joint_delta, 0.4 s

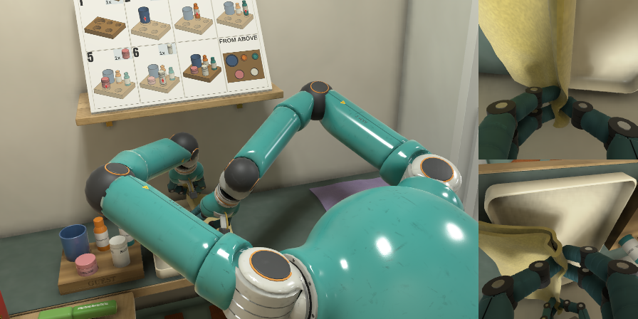R joints 143 35 -90 114 72 -82 49, 487 74 83, 60 6 -80, 32 90 31, 0, tips 0 -4 141, 12 11 145, -12 10 146. L joints 135 50 -95 88 -96 50 139, 674 -7 85, 51 -31 -81, 44 89 -6, 0, tips 0 10 142, 12 -6 145, -12 -6 145. Torso joints 319. Base. Camera -331 599 703, 71 -56 -42, -64 -77 -6

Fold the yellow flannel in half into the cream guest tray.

R437474511417492580449500t500515491i500486494m500482492 L461482504402583546372500t500483492i500517492m500515492
